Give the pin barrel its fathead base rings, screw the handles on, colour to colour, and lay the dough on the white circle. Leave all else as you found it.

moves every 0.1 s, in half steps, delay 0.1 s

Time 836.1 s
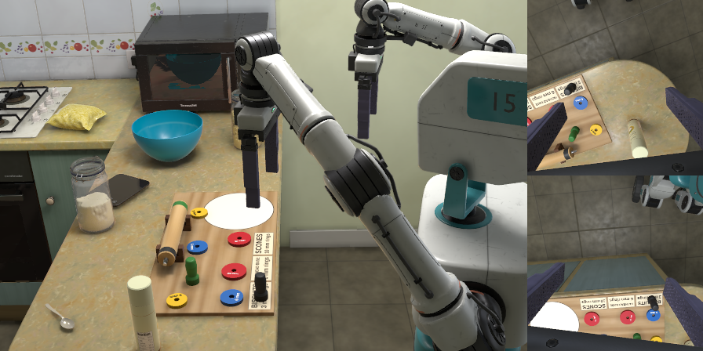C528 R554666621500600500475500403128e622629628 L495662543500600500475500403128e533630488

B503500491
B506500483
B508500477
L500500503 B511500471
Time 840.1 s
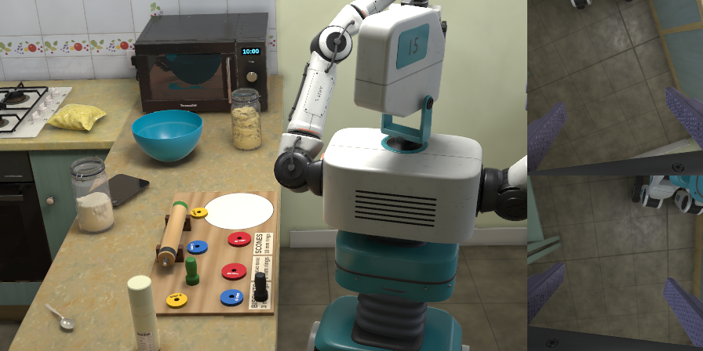C528 R667666632500600500404500527128e673629563 L591662693500600500404500527128e536630656

B520500529
R500502507 L499502506 B527501540
B534502550
L497500502 B539502558
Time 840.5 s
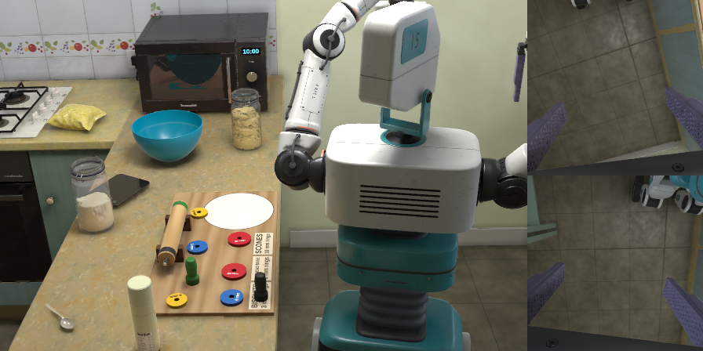C528 R664666651500600500402500517128e676629580 L582662704500600500402500517128e531630661

R498500504 B544502565
R499500503 B547503571
B550504575
B551504577
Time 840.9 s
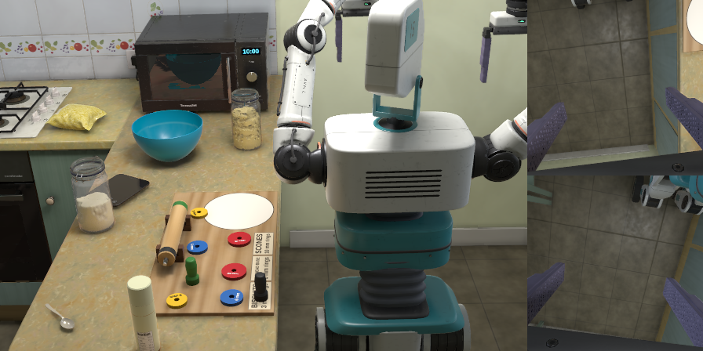C528 R652666689500600500400500497128e679629620 L561662724500600500400500497128e521630671

B552503577
B551503576
R500500500 B549504573
L498500498 B546504569
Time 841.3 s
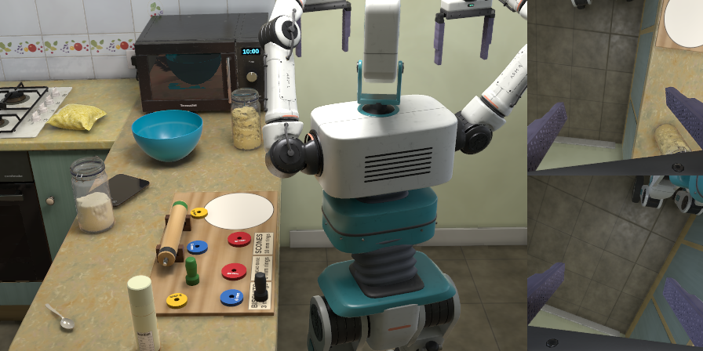C528 R629666729500600500404500474128e671629668 L532662741500600500404500474128e505630680

B542503563
B537502555
B531501546
B524500536
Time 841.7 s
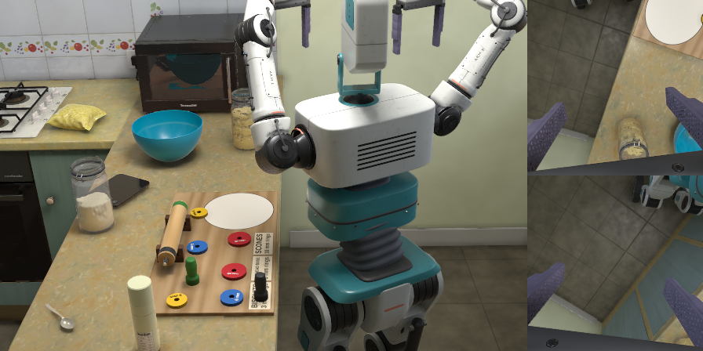C528 R604666755500600500410500456128e656629705 L507662750500600500410500456128e491630685

R502498496 L502498498 B517500526
L504498498 B509500515
R504500496 B503500506
B500500506
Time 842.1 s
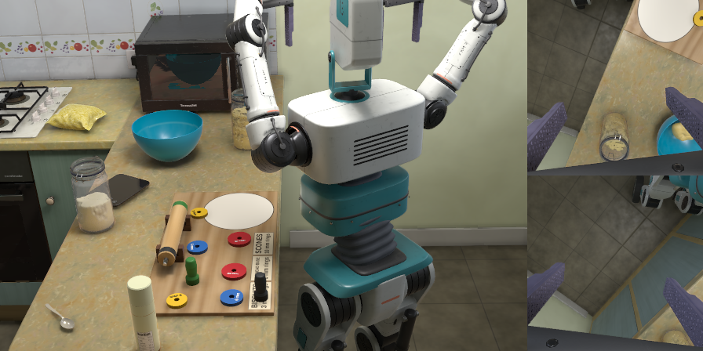C528 R594666764500600500413500450128e647629720 L498662751500600500413500450128e485630686

B499500514
B500500523
B501500532
R498500502 B501500540
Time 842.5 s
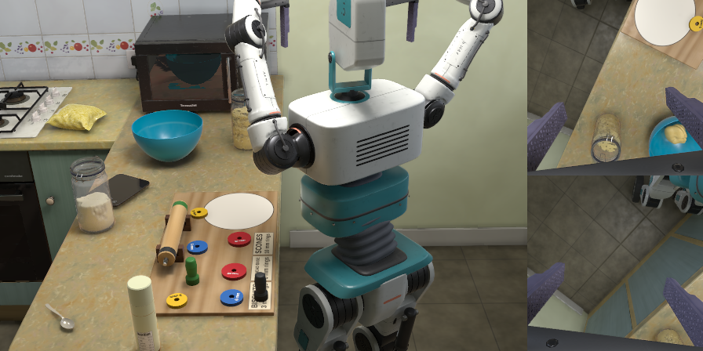C528 R589666765500600500416500446128e645629723 L493662748500600500416500446128e484630683

B500500547
B500500553
L499500498 B500500560
R498500499 B500500566
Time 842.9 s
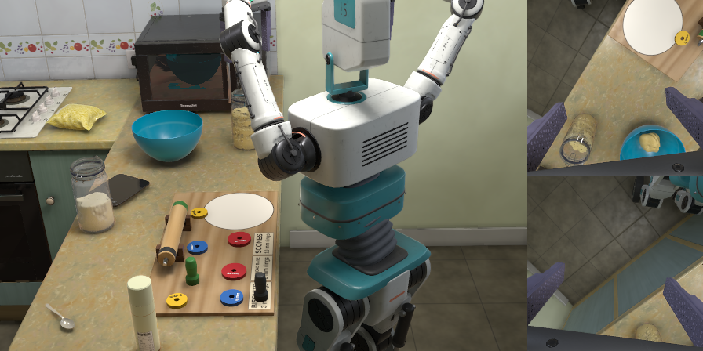C528 R573666768500600500425500434128e635629735 L481662737500600500425500434128e482630673

B500500570
B500500574
B500500577
B500500579
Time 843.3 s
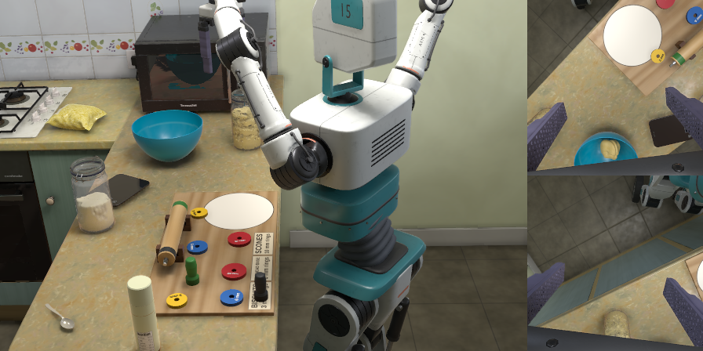C528 R548666769500600500441500419128e617629749 L465662718500600500441500419128e480630656

B500500581
B500500581
B500500580
B500500579
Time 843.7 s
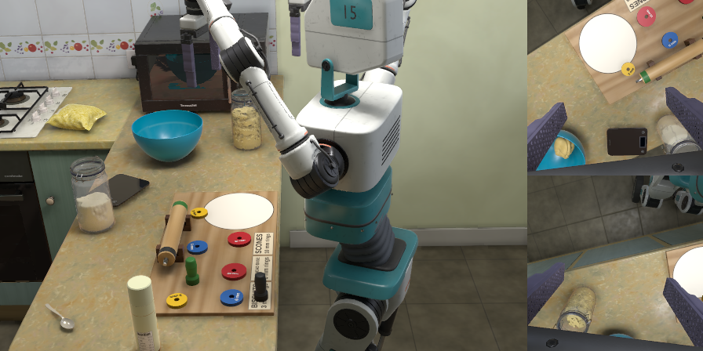C528 R522666763500600500463500407128e593629761 L454662693500600500463500407128e483630636

B500500577
B500500574
B500500569
B500500564
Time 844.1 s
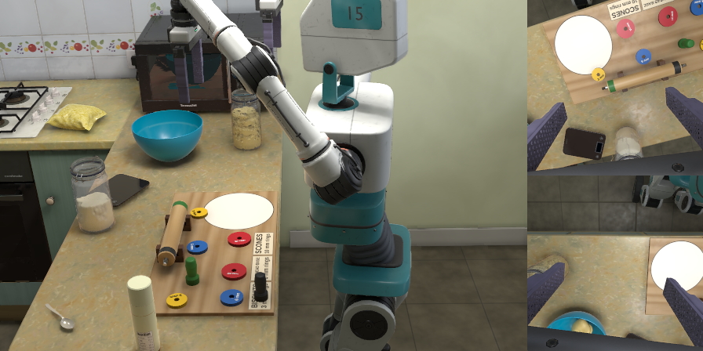C528 R499666751500600500486500401128e568629766 L449662668500600500486500401128e491630619

B500500559
B500500553
B500500546
B500500538
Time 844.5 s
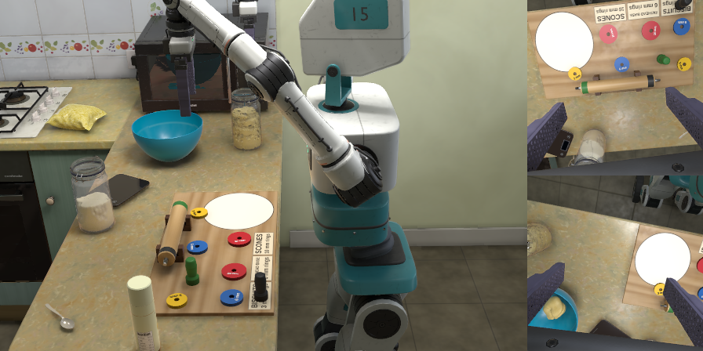C528 R484666740500600500503500400128e549629766 L449662649500600500503500400128e499630608

L501500502 B500500530
R501500502 B500500522
B500500514
R502500501 L499500502
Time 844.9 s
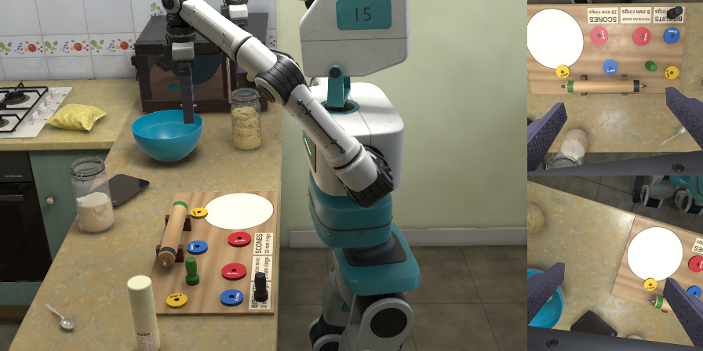C528 R477666733500600500512500401128e538629765 L450662639500600500512500401128e505630602

hold
R501500502
hold
hold
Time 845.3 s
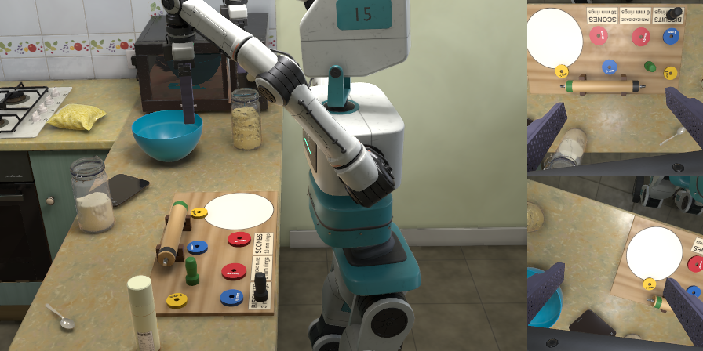C528 R477666733500600500512500401128e538629765 L450662639500600500512500401128e505630602

E501502
E510519
E527548
E545582
E558605
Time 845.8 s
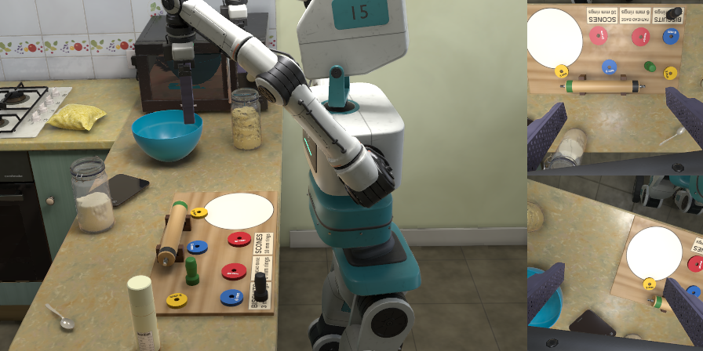C528 R477666733500600500512500401128e538629765 L450662639500600500512500401128e505630602

E561612
E554598
E537567
hold
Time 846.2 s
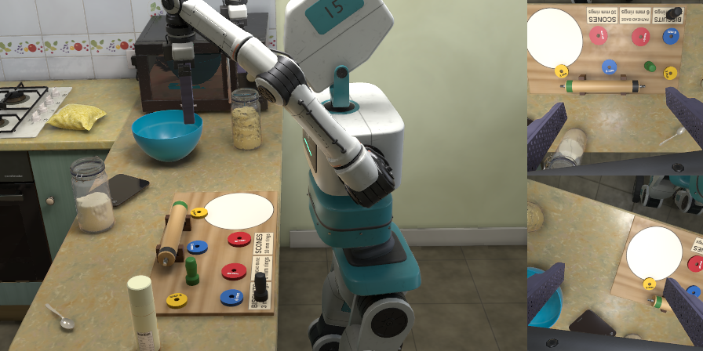C528 R477666733500600500512500401128e537629765 L450662639500600500512500401128e505630602

hold
hold
hold
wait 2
R487534507491512509500e505530537 L507528483500490500460
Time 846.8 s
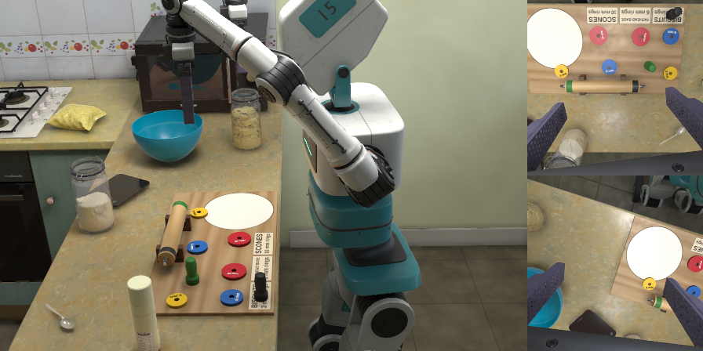C528 R477666733500600500512500401128e537629765 L450662639500600500512500401128e505630602

R473572514482524519500 L515560463500480500460
R464596521474532522500 L524580450500474500460
R462604523470536524500 L527588444500470500500e534492409
R466590517472530520500 L522578452500474500460e530498430
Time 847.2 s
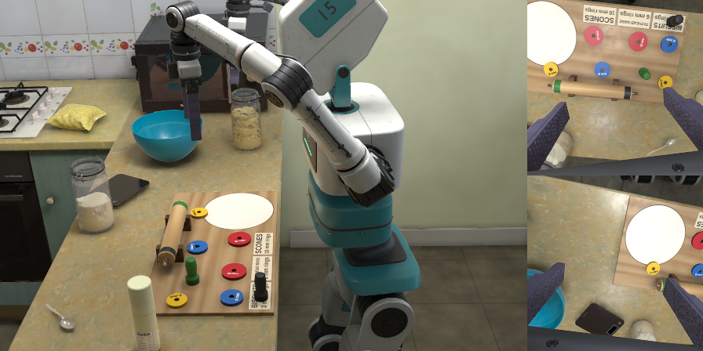C528 R472679736488599489497489401128e541641777 L453673632500600500525500403111e509627588

R475568512479522514500 L517560463500480498478e520502450
R477558512481520510500e509588539 L515552465500482498500e508510453
R475560510481520510500e520574526 L515554465500482500500e504516448
R473564506479522508500e546532506 L515556465500482500500e506518450
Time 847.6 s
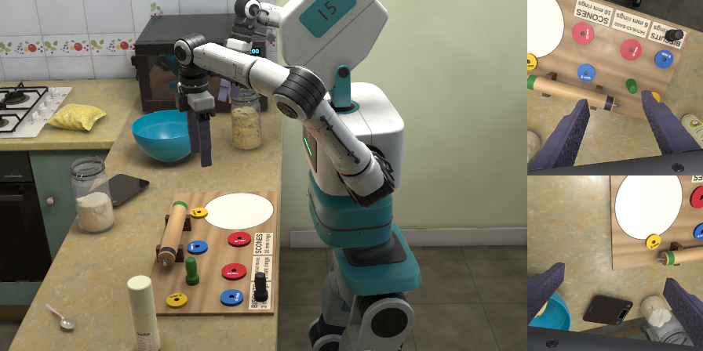C528 R466696739473593475480469407128e543664790 L457688623500600500541500409068e514628574

R474568504477524508500e565490489 L517558463500482498500e502524448
R472570500477526506460e555482485 L520562457500480500500e505526446
R464578477476534500460 L520576450500474500500
R456582452475540492460 L523588446500470500500e509538437
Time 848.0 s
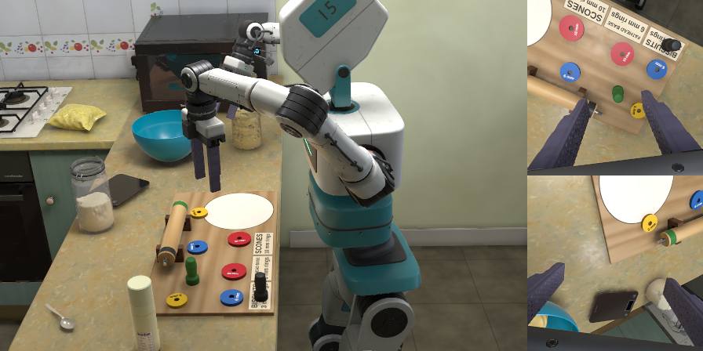C528 R459711739462585465467452419128e554667790 L461701615500600500554500416068e515633562

R463560441483534487500 L520576452500474498500e507538446
R475532442493524485460 L515558463500480498500e505532460
R481520444497518486472e408562518 L515548469498484500500e501534464
R482518446497516488500e390620519 L514546471498486500500e503532466
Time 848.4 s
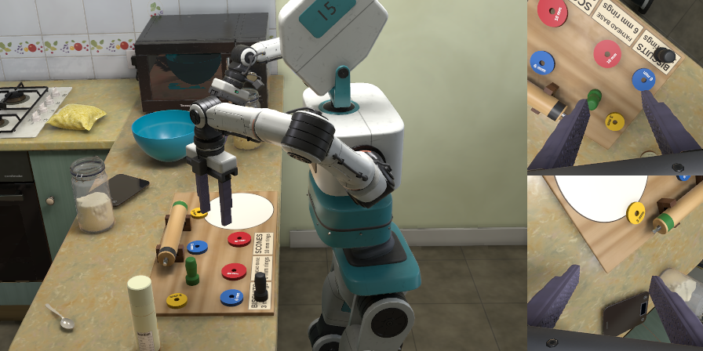C528 R452724728460584464445447436088e543668792 L465717605500600501569500428068e517641551

R485514459499514490500e387658507 L510538477500488500500
R488508471501512492500e395646481 L507528483500490500500
R490502471501510492500e410602468 L507524485500490500500e503518482
R493504469501508492500 L507524485500492500500e500526480
